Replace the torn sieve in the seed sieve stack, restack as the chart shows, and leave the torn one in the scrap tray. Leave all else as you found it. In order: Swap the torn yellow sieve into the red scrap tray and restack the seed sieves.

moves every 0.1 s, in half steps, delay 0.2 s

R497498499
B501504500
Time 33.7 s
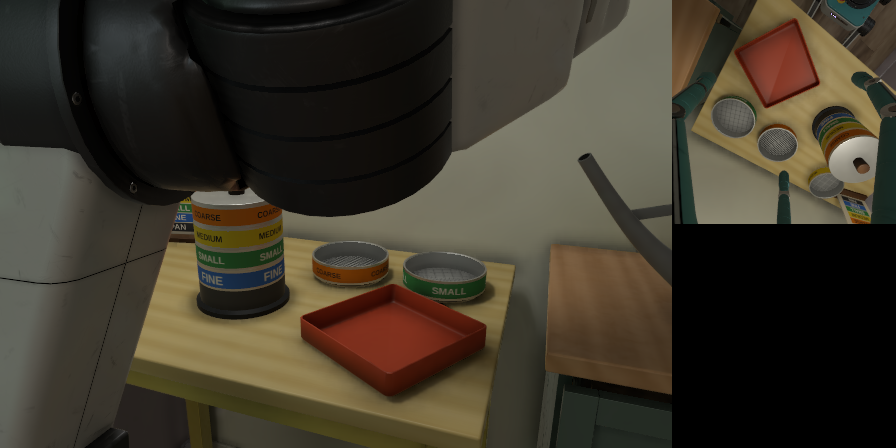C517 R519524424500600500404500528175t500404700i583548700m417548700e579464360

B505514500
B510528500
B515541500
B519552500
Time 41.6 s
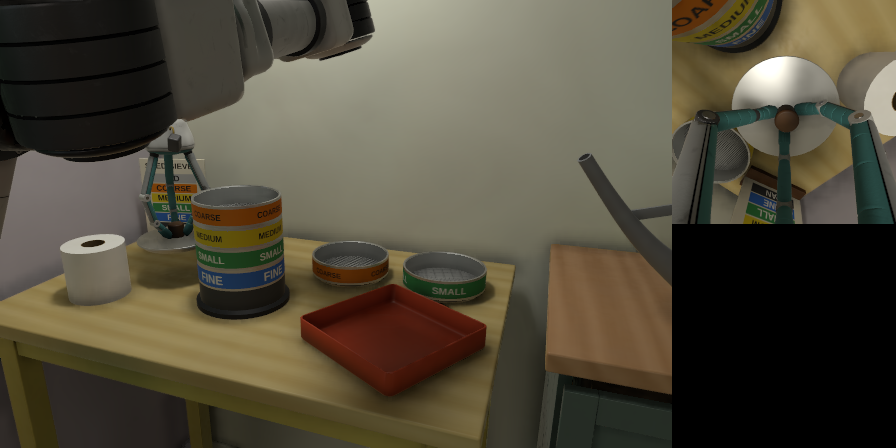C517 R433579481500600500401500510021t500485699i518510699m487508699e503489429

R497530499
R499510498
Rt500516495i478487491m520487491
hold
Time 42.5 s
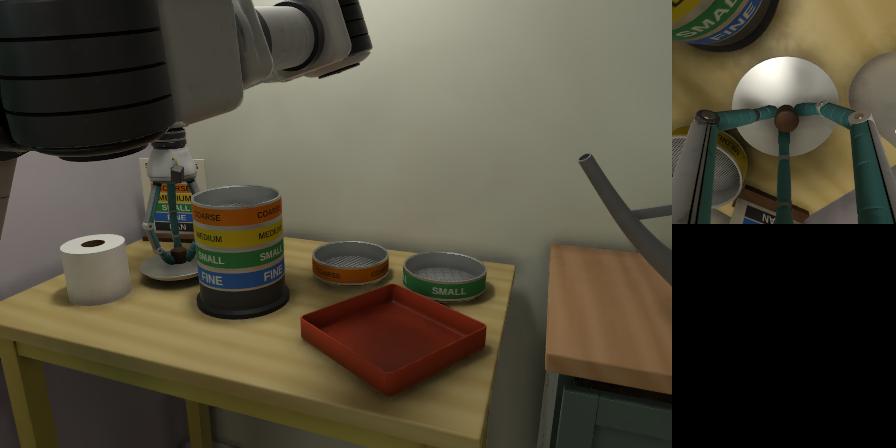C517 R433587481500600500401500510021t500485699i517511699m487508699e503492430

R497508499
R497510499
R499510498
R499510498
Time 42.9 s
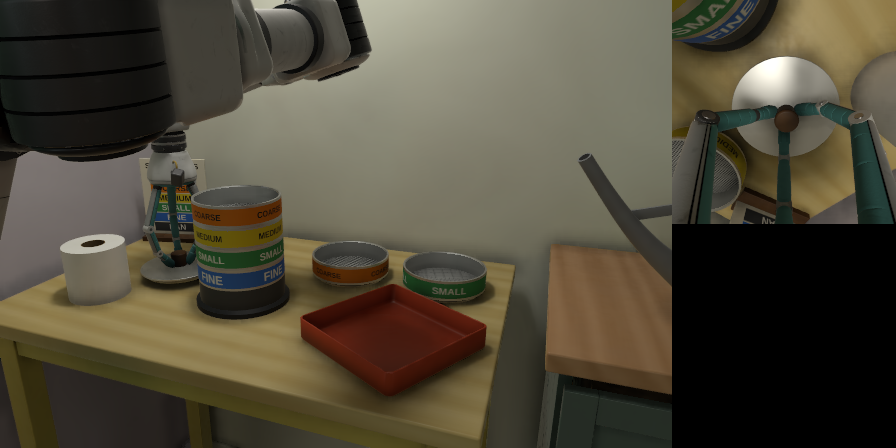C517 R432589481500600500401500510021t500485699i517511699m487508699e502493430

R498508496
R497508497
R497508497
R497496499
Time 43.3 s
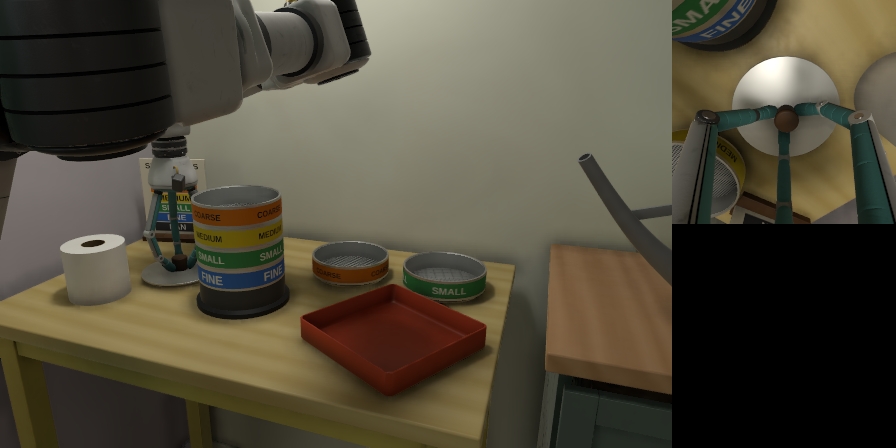C517 R433591481500600500401500510021t500485699i517510699m487507699e502494430

hold
hold
Ri479486491m521488491
hold
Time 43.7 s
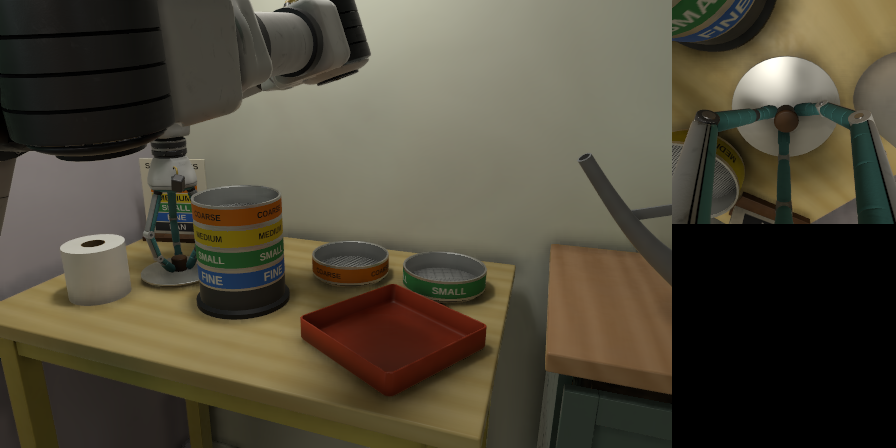C517 R432591481500600500401500510021t500485699i517510699m487507699e502494430

hold
Rt500508497i489493496m511494496
R497492499t500501500i499500500m500499500
R497476499t500499500i501501500m499500500
R497454499t500499500i501501500m499501500
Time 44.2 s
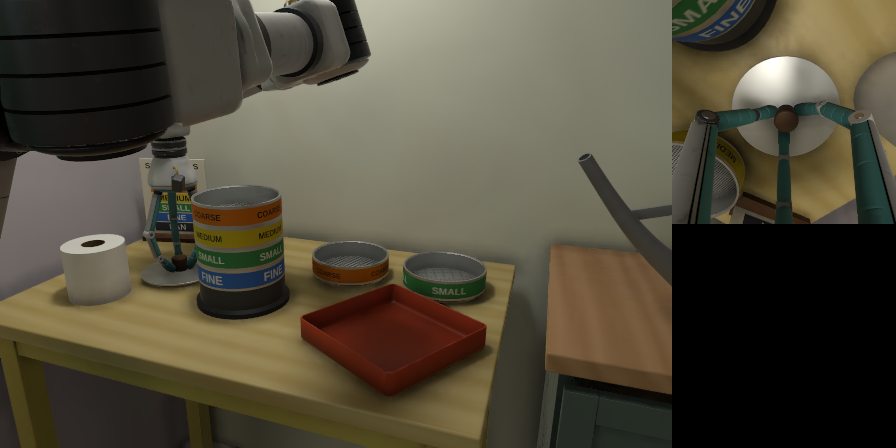C517 R432591481500600500401500510022t500484699i518510699m487508699e502494430

R497422497t500498500i501500500m499501500
R498396496t500498499i501500499m499501499
R500378496t500491500i506503500m492505500
R503370497t500486500i511506500m487507500
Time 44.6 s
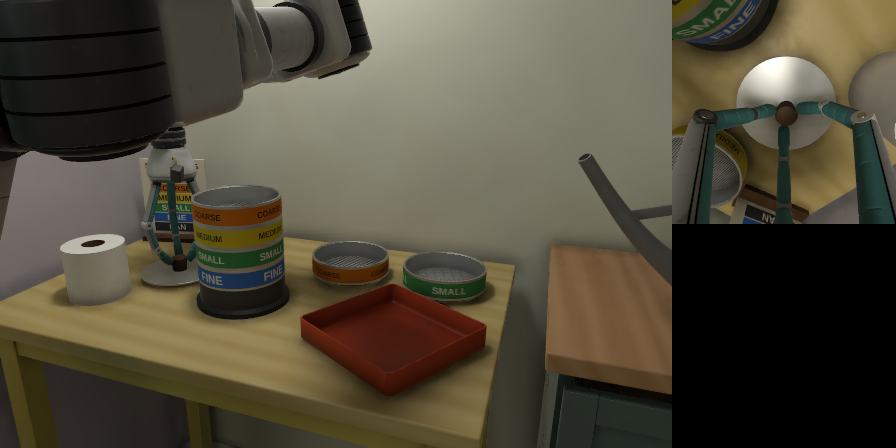C517 R432583481500600500401499510027t500482699i520512700m485509700e503489429

R504366494t500483500i515508500m485509500
R507368491t500483500i516509500m485509500
R514380486t500484500i515509500m485509500
R520400481t500484500i515509500m485508500
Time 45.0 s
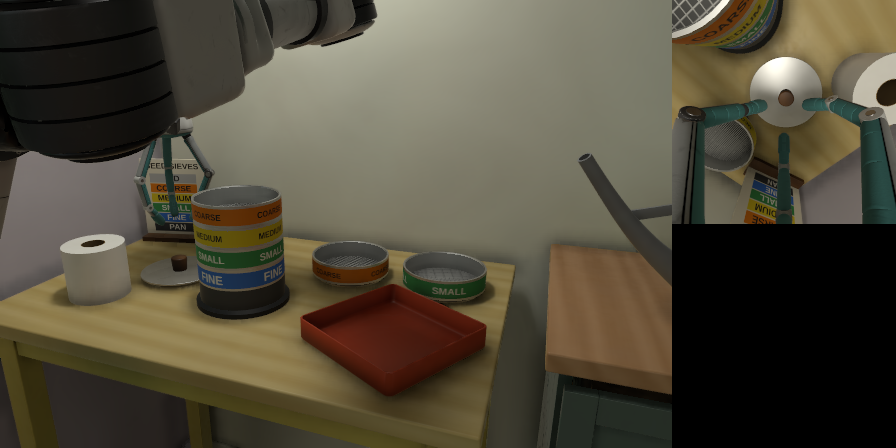C517 R433562480500600501401499510061t500464699i533519699m470518700e505478426

R525432477t500484500i515509500m485508500
R533460471499502498500t500484500i515508500m485508500
R549480460t500484500i515508500m485509500
R565488447t500483500i515508500m485509500
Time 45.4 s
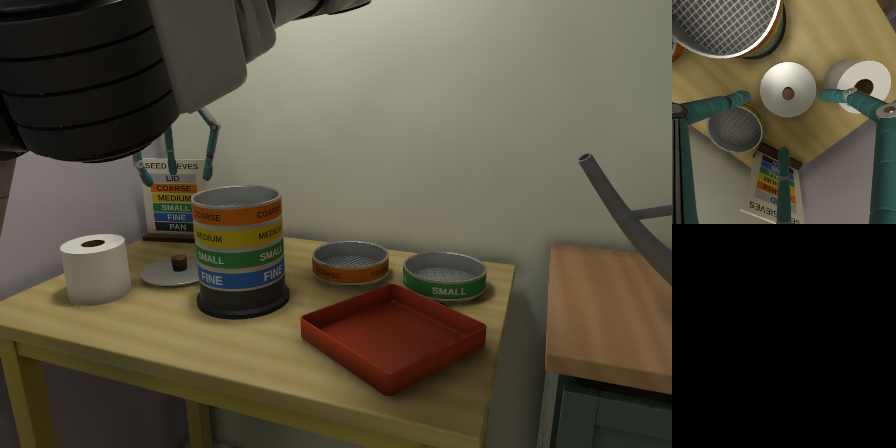C517 R437546477500600501401500510106t500442699i553531700m450529700e509472422

R583492433498502501500t500483500i514509500m486509500e587496438
R593492422498504501500t500485500i513508500m487508500
R597496421i507504500
R592498423i501500500m496502499
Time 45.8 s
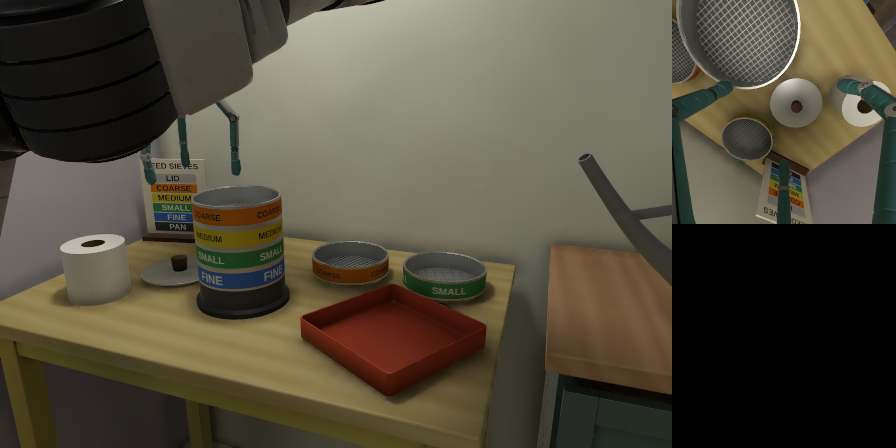C517 R448544468500600501401500512152t500419700i573542700m430541700e522470412

R574504439499502498500i498499500
R553506454
R529506475
hold
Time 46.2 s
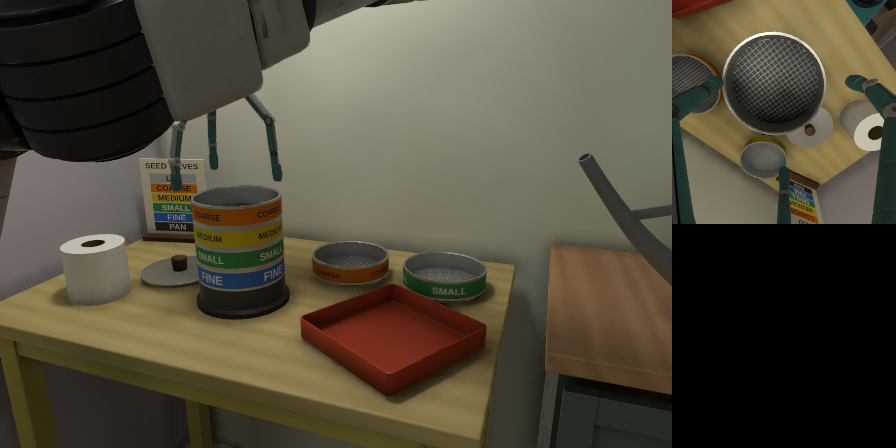C517 R463545457499600501401499513163t500412699i576544700m424544699e534472401

R500500496
hold
hold
R497498499
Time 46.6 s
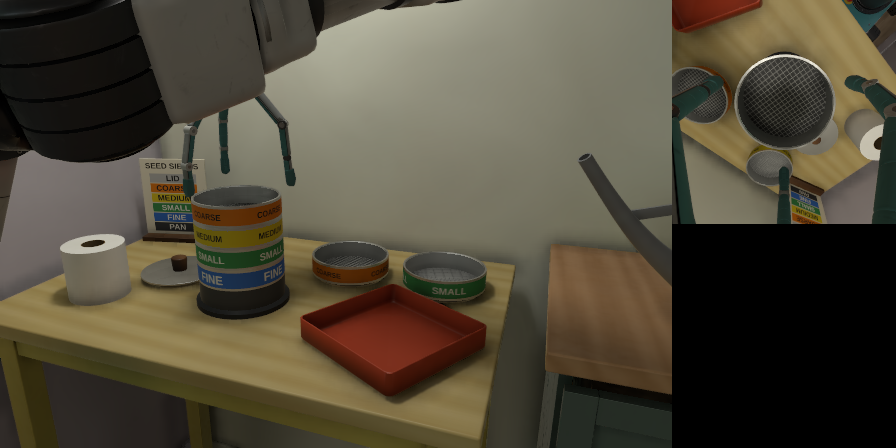C517 R466545454500600500401500514163t500412699i576544700m424544699e536472399

hold
hold
R499498498
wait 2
R497516499t500505500i496498500m505497500
R497532499
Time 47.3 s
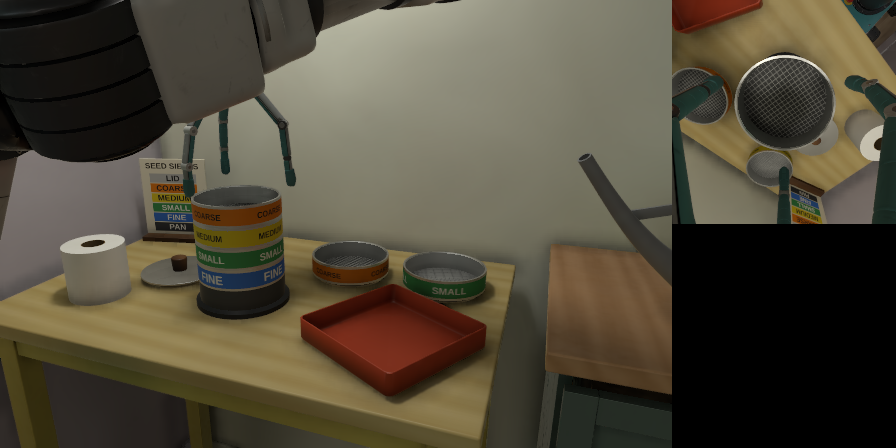C517 R466545454500600500401500514163t500412699i576544700m424544699e536472399

R497546499t500505500i497498500m505497500
R497546499t500505500i497498500m505497500
R497538499t500505500i497498500m505497500
R497528497t500505500i497498500m505497500
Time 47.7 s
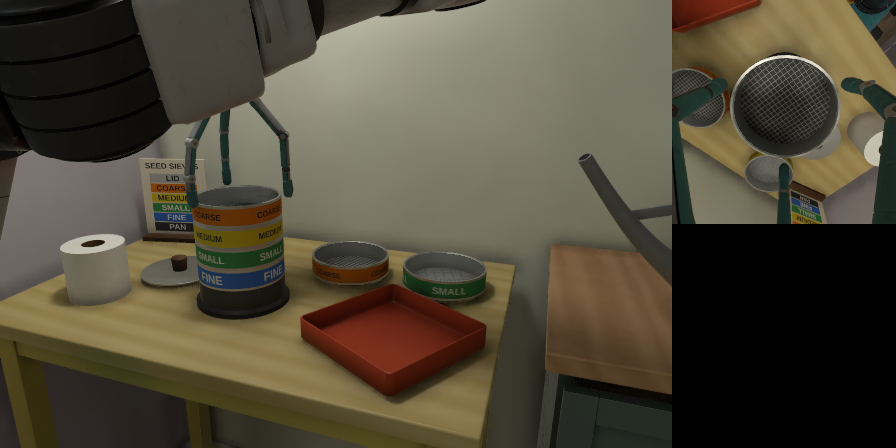C517 R466552454500600500401500513149t500420700i571541700m431540699e536475400

R497514499t500505500i497498500m505497500
R497506499t500505500i497498500m505497500
Rt500505500i497498500m505497500
Rt500501500i501500500m501499500
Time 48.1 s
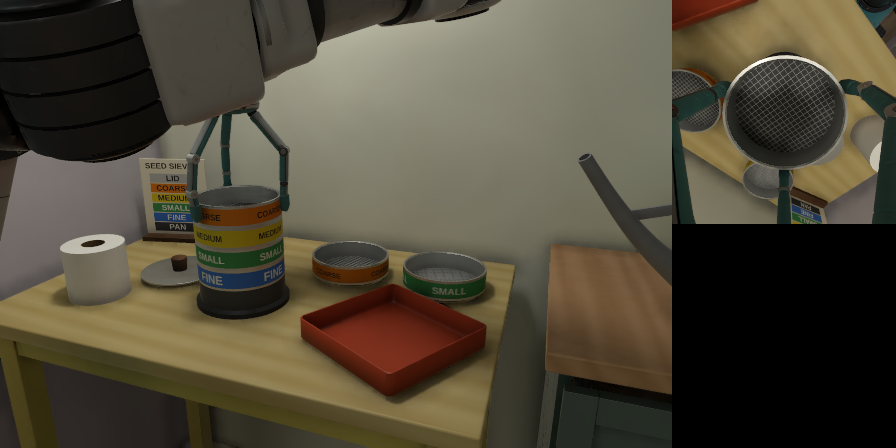C517 R466556454500600500401500514137t500426699i567539700m437536699e536477400

Rt500507501i491495501m509494501
Rt500515501i482490502m518489501
Rt500520501i476486502m524486501
R497496497
R497484497
R494470496500498500500
R484462492500490500500
R470462484500478500500e491480504
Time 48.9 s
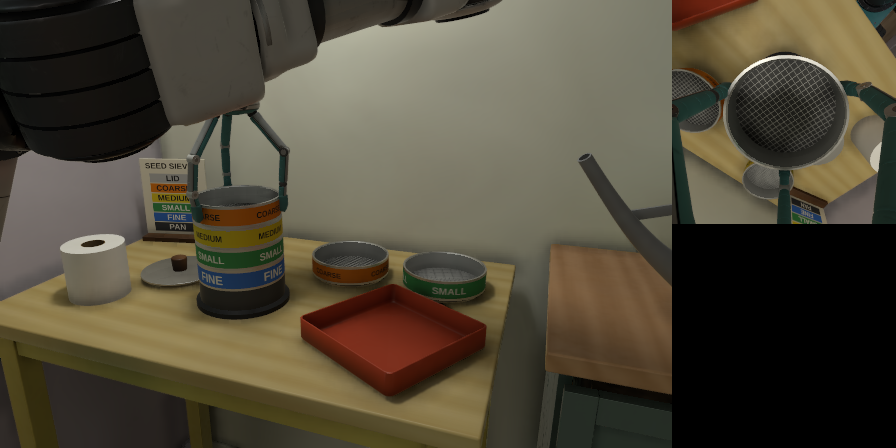C517 R466555454500600500401500513133t500428699i566539700m439536699e536476400

R456470477500466500500
R447480472500460500500
R442488470500458500500
R442494470500456500500
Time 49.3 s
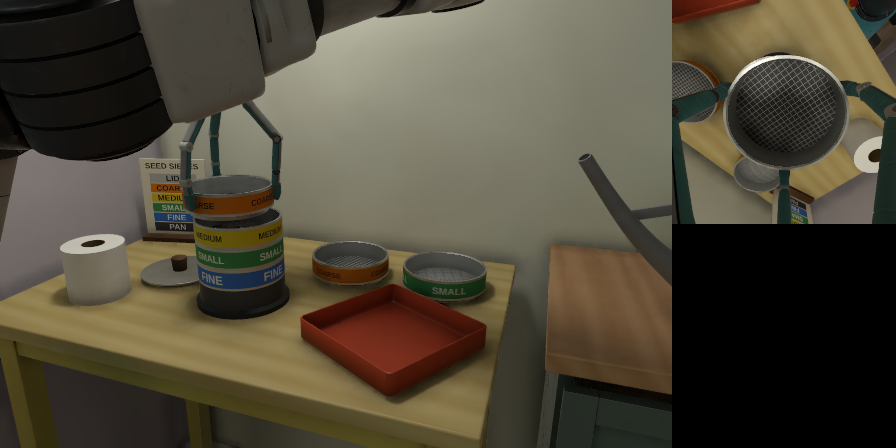C517 R462550452500600500400500500133t500428699i566539700m439536699e534473402

R442496470500456500500
R442496470500456500500
R442498470500456500500
R442498470500456500500
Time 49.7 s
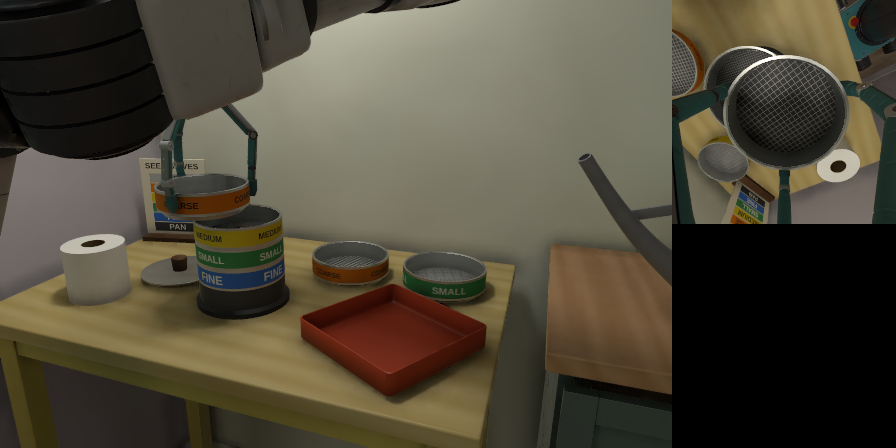C517 R452549447500600500403500475133t500428699i566539700m439536699e530473406

R442498470500456500500
R442500470500456500500
R442500470500456500500
R443502472498456501500
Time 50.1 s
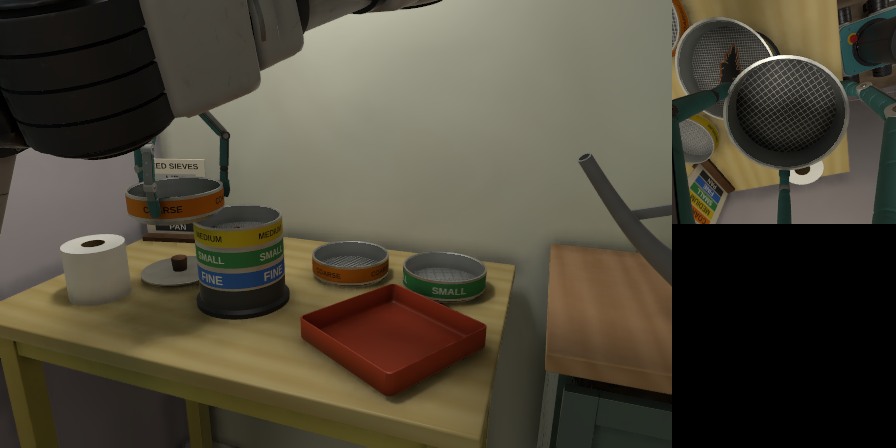C517 R443549442500600500413500451133t500428699i566539700m439536699e525473411

R448508474498460501500
R455520475500466500500e473510524
R464548480500472500500e479518522
R470578484500478500500
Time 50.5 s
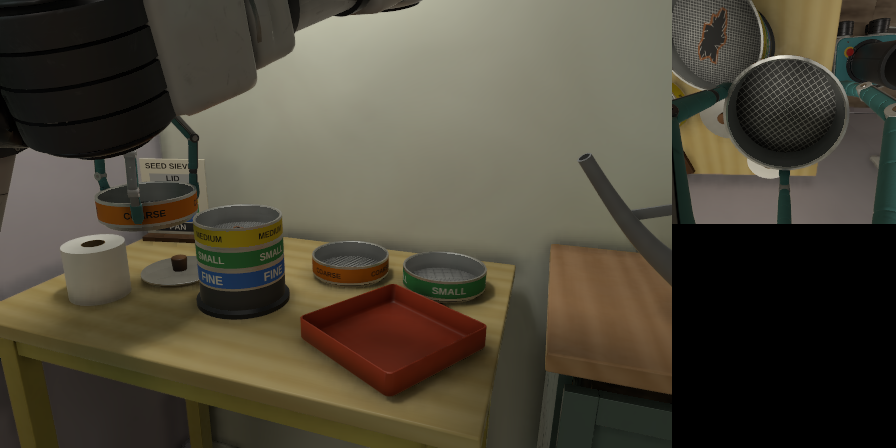C517 R434551438500600500427500432133t500428699i566539700m439536699e519474416

R476606488500484500500
R482622488500488500500
R489624494500492500500i477485502
R494616496
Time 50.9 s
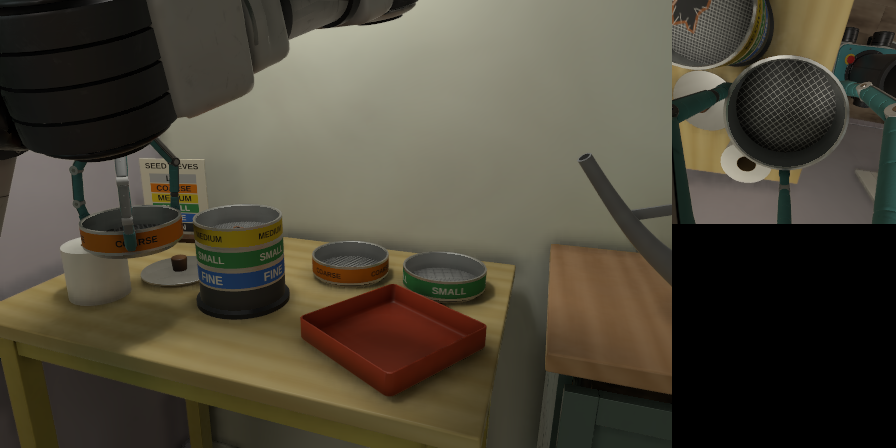C517 R429564436500600500436500423133t500428699i566539700m439536699e515481421

R497592497
R497568497
R497538499
R497516497
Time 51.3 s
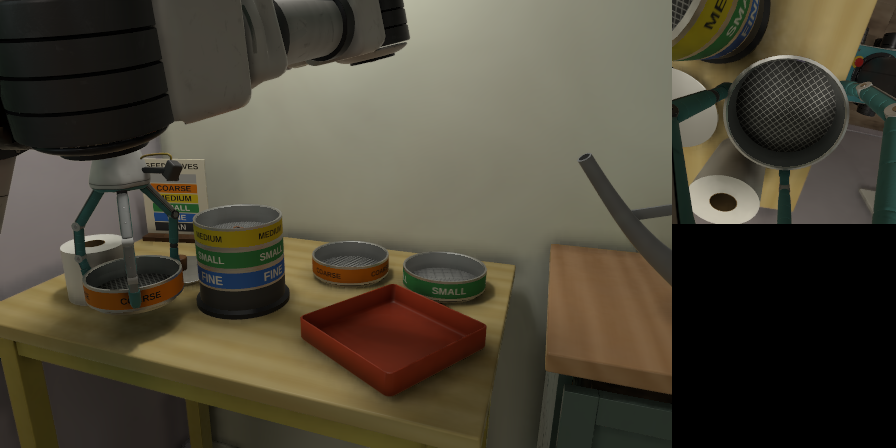C517 R429583435500600499438499421133t500428699i566538700m440536699e514491423

hold
hold
hold
hold
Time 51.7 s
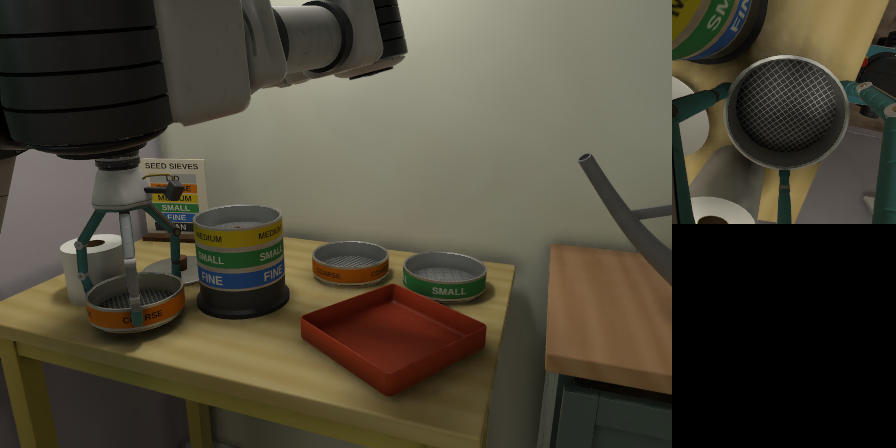C517 R428587435500600500438500421133t500428699i566538700m440536699e514493424

R497498499
R497504499
R497508499
R499510498
R499510498
R499510498
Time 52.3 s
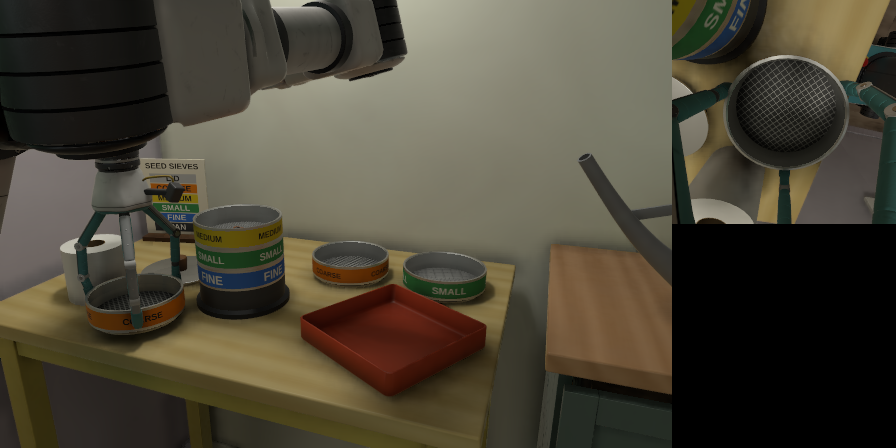C517 R428588435500600500438500421133t500428699i566538700m440536699e513493424

R497508499
hold
hold
hold
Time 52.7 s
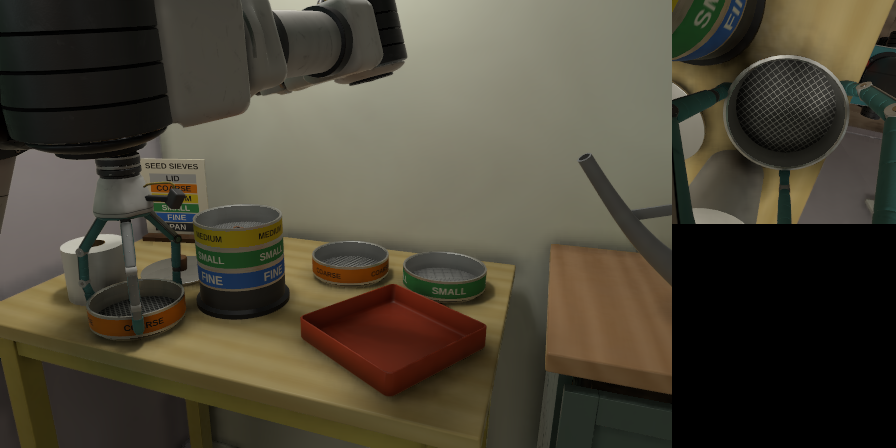C517 R429590435500600500438500421133t500428699i566538700m440536699e513494424

Rt500509501i489492502m511493501
R499496498t500499500i500500501m500500501
R499478498i501500500m499500500
R497454499t500499500i501501500m499500500e508470494
R498418501t500498500i501501500m499501500
R497392499t500497500i502501500m498501500
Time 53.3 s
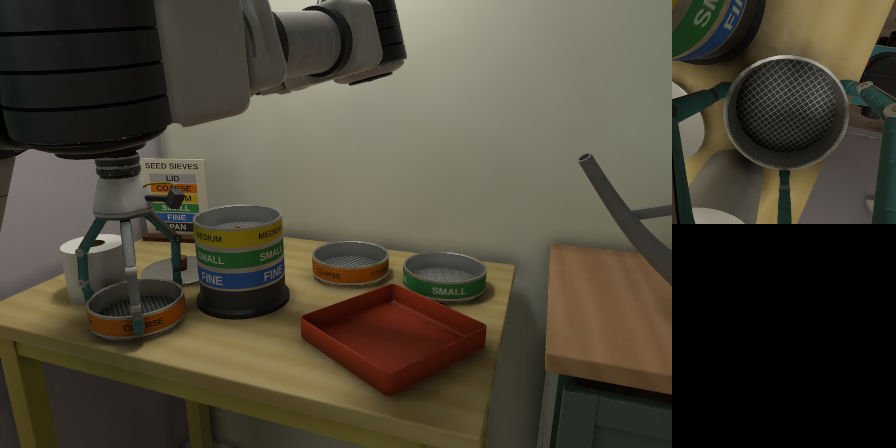C517 R429589435500600500438500421137t500426699i568539700m438537699e514493424

R500372500t500491500i507504500m491505500
R499364498500502500500t500487500i511506500m487507500
R503364501500504500500i507504500m490505500
R505374502500506500500t500496500i501501500
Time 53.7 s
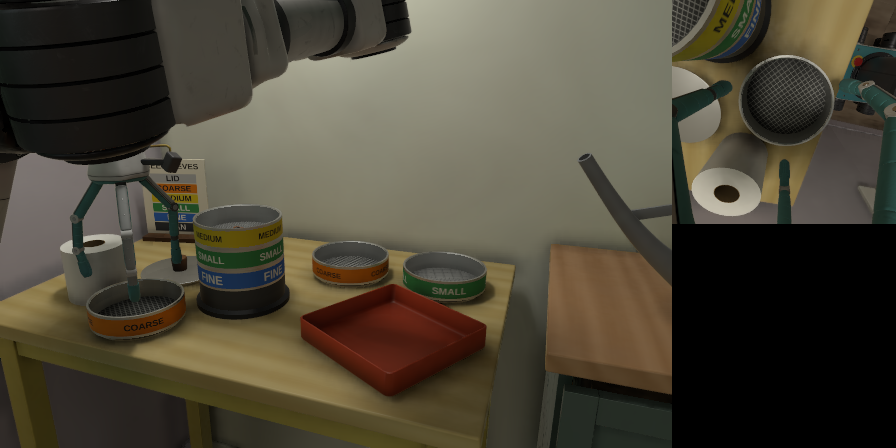C517 R429571435500600500438500421152t500419699i574543700m431540700e515482421

R509396505500510500500i498498500e515446472
R514424507499514498500i498498499
R527458513499524498500
R539484521499532498500
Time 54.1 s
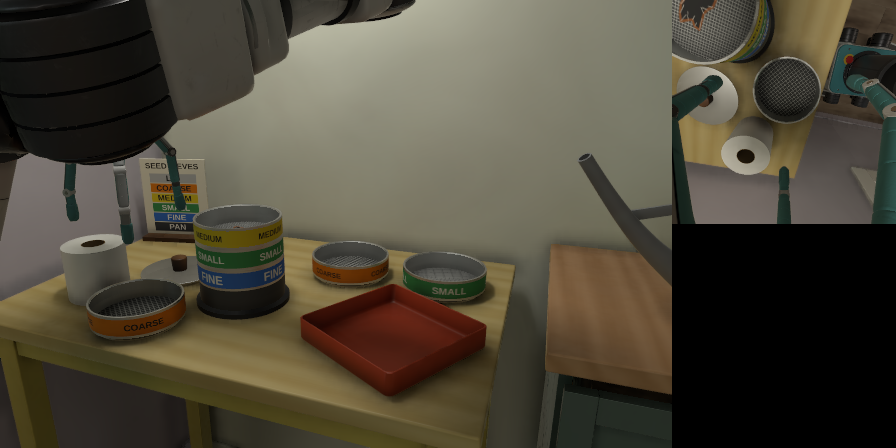C517 R430552436499600500435500424164t500412699i577544700m424544699e517472417

R550500527500540500500
R555504527500542500500
R555504527500544500500
R553504528500544500500
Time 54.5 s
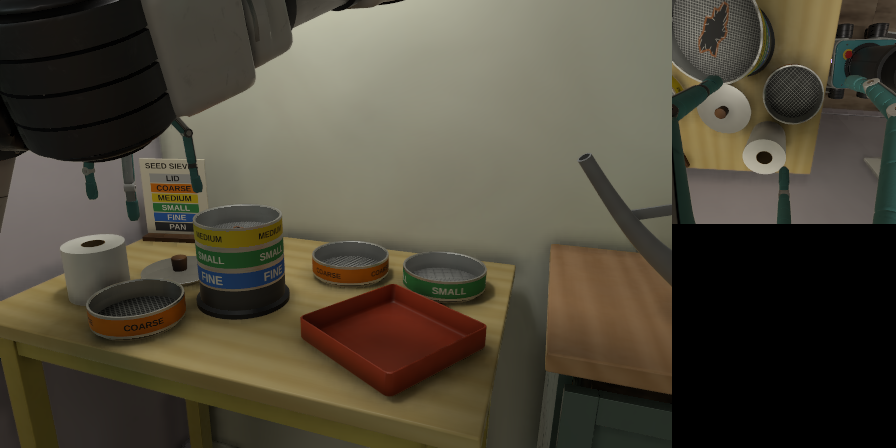C517 R437548439500600500422500437163t500412699i576544699m424544700e522472412

R553504528500546500500
R553506528500546500500
R555506527501546497500
R555506527501544497500
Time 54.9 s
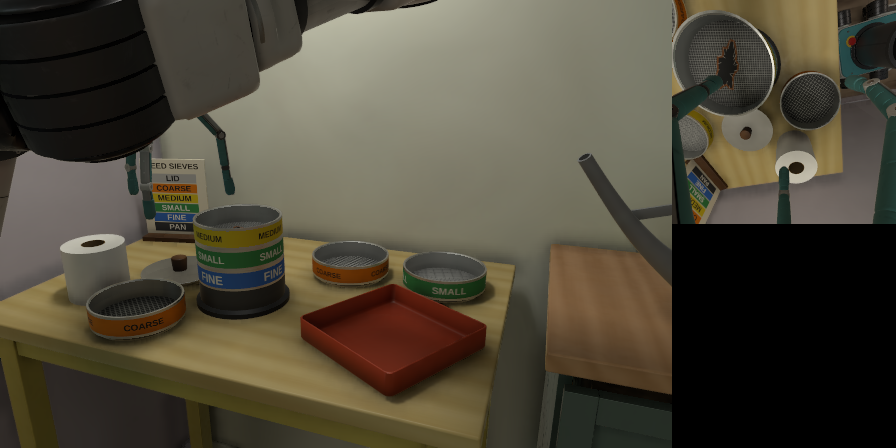C517 R446549444499600500409499459163t500412699i576544699m424544700e528473408

R553504528501544497500
R552504526500544500500
R553504528500544500500
R552506526500544500500
